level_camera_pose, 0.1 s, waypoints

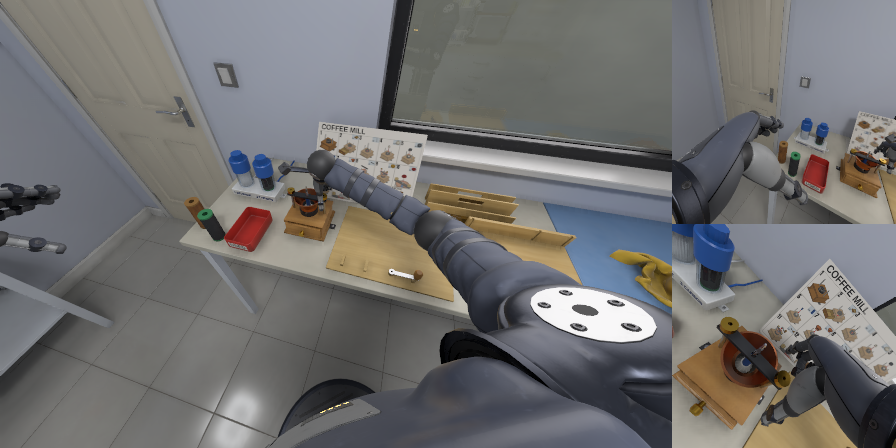R -46 519 579, 0 100 0, 4 0 100, 68, tips 15 -9 124, 17 104 125, 5 44 80, -10 40 66, -21 39 59. L -470 273 250, 53 65 54, 50 28 -82, 96, tips 15 12 123, 21 -106 124, 4 -106 125, -13 -107 122, -28 -104 102. Base. Head -24 49. Camera 673, 0 76 66, 100 0 0
R488630395500600500504500600068t500500500i500500500m500500500r500500500l500500500 L382568312553565554550528418096t500500500i500500500m500500500r500500500l500500500 B500500500 E500500

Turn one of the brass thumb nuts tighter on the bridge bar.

R489629394500600500504500600071t500497500i498502500m501499495 L383568312553565554550528418096 B500500501 E504500
